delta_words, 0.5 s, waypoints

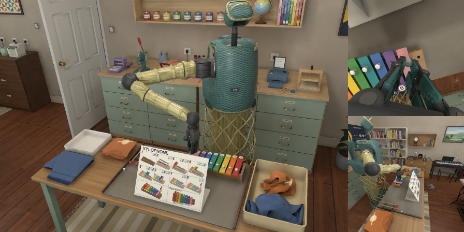R 69 1108 1562, -1 100 0, -55 0 84, 14. Base. Camera 1266, -2 48 88, 100 5 0

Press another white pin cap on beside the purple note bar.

R right 51 down 30 near 15 ccw 4 tipright 1 close 14 B500500500
